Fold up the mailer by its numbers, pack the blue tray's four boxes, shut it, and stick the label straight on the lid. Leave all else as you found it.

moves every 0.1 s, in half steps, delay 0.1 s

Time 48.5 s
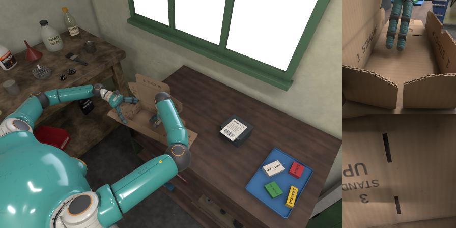C549 R487723423503600507420498560126t500400628i512601630m488603628e501664347 L441718447584530455453501412126t500582641i512424645m488424645e323691446

R475404482499550522500t500502502i500497502m500497502e512458482
R475410487500556525500t500502502e510462485 Lt500478508i500515505m500518506
R476428494499558527500t500507505i500495503m500497502e508474486 Lt500475509i500518506m500521507
R475450500499558527500t500503503i500496502m500497501 Lt500474509
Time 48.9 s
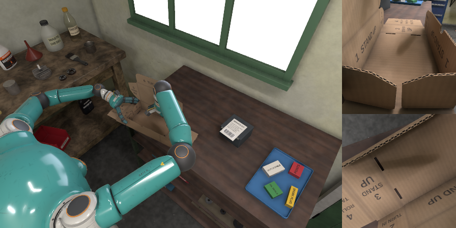C549 R481703419490599510450486585126t500404630i512597632m488598632e504656342 L441718447584530455453500412126t500580642i512423644m488423645e324691446

R476466507499558527500i500496502
R476476510499558527500t500501501i500497501m500497501
R477480513499558527500t500501501i500500499m500499500
R476482515499558527500t500506504i500497502m500496503
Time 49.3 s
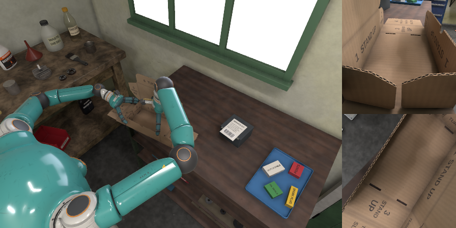C549 R475695421476595518495481598126t500407633i512592635m488593634e505654340 L441718447584530455453500412126t500580642i512423644m488423645e324691446

R477488513499558527500t500501500i500498501m500499500e510502481
R478494511502560526500t500505503i500494504m500496502
R479498509502560526500t500498499i500500501m500499500
R479500509499560527500i500501500m500501500
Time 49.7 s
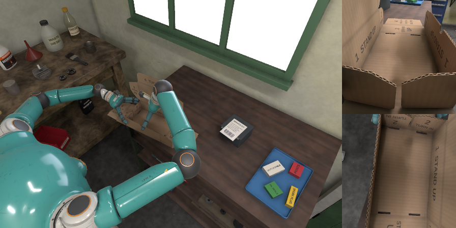C549 R469693423469590531542484589126t500411636i512589637m488589636e507655336 L441718447584530455453500412126t500580642i512423644m488423645e324691446

R478502511499558527500
R480504512499556527500m500501500
R489502517500546521500
R500504525500532516500
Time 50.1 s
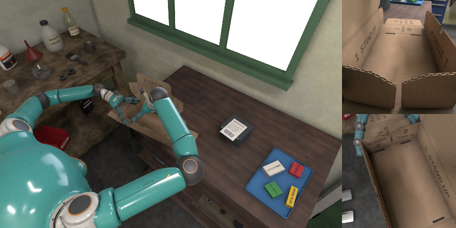C549 R465692426468583545577496563126t500408635i512590636m488591636e510658332 L441718447584530455453500412126t500580642i512423644m488423645e324691446

R512506536500518509500e492500519
R522508544i500501499e489498526
R527508546
R527508544
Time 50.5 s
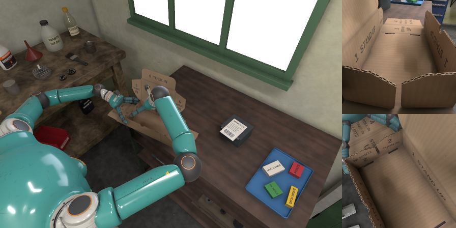C549 R467693434469582548584500554126t500408635i512588637m488591636e508658335 L442718447584530455453500412126t500580643i512422644m488422645e324691446

R516504529i500504497
hold
Ri500505497
Ri500505497
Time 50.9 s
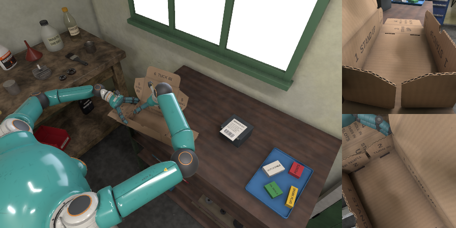C549 R470694438469582549584500554126t500408635i512588637m488590636e506659339 L442718447585530456454500411126t500580643i512422644m488422645e323691446

R503502499i500505497 L500522500
R504498471i500505497 L506522501501510503500
R506498438i500506497 L513522500501516503500
R515506413502500501500 L519522499502520501500t500476508i500517506m500521506e545508506
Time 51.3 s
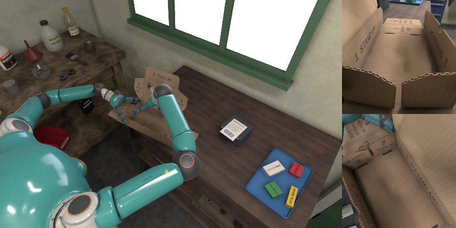C549 R470693434469582549584499554126t500408635i512591636m488590636e507659336 L442718447583530453450500413126t500580643i512422644m488422645e325691446

R520514399504502505500 L520522497502520501500
R525522389506502506500i500500499 L520522497501520503500
R528526384506502506500i500497502e523498360 L519522499501520503500t500474508
R529528382506502506500i500497502e509488355 L519522499502518501500
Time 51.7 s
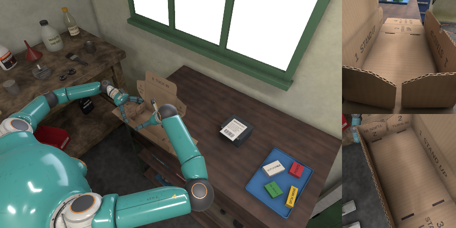C549 R475696411468579553585499552126t500408635i512594634m488590636e515660314 L446718447576530442439500421126t500580642i512422644m488423645e334692448

R533532388508500506500i500497502e495484361 L520522497502518501500
R545538415508496506500 L520522497501518503500
R561544446506492506500 L522522498501518503500
R582554487506484506500 L521522500502520501500
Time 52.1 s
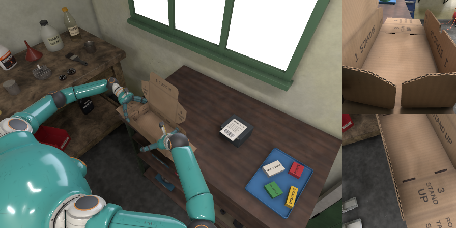C549 R483703389465574557585499553126t500408635i512591636m488590636e516657284 L449718447568530433430500429126t500580643i512422644m488423645e345692449

R591556517506480506500 L519520499502518501500
R558538519504486505500 L513520498
R518512509502494501500 L504520497502504501500
hold
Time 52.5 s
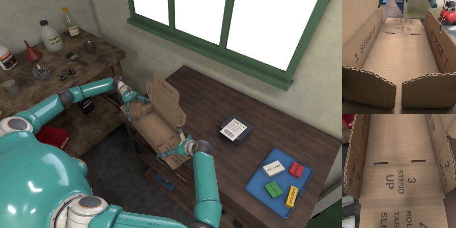C549 R497712391456570556579501562126t500408635i512591636m488590636e516665284 L452718447561530427423501436126t500580642i512422644m488423645e355691448

hold
R502502501 Li500519506m500522507
L501520498
R502502501
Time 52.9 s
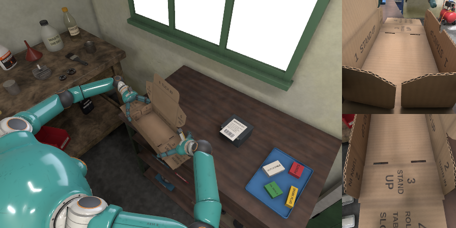C549 R497712390456571555578500562126t500408635i512591636m488590636e516665284 L452718447561530427423501436126t500580643i512422644m488423645e355691448

R504502502
hold
hold
hold
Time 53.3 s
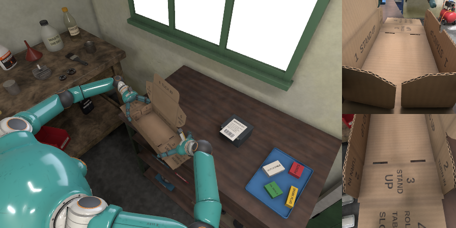C549 R498712391456571555578500562126t500408635i512591636m488590636e516665284 L452718447561530427423501436126t500580643i512422644m488423645e355691448

R492522519506504506500t500502501i500499501m500498501
R484540534510506510500t500507504i500494503m500494503
R488536527509506509500t500505504i500495504m500494504
R494518515506504506500t500507505i500492506m500492506
